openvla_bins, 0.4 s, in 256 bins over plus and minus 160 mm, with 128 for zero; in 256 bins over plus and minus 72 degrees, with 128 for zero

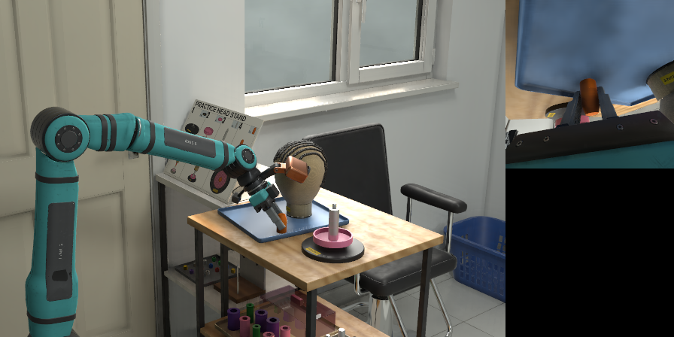R 86 161 2123, 57 82 11, 24 -29 93, 29. Camera 817, 0 -95 -30

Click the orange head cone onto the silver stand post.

135 105 107 128 125 127 0
